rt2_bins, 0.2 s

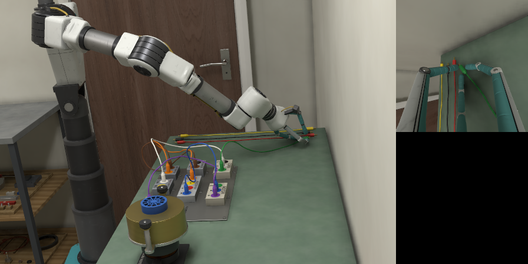R 824 -165 15, 60 48 -64, -50 -40 -77, 22, tips 0 -17 199, 16 7 200, -16 7 200. Base. Camera 516 -1955 664, -3 95 -31, 99 0 -11

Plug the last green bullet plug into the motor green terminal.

0 128 128 127 128 128 128 236 128 130 128 117 120 125 138 120 126 128 128 128
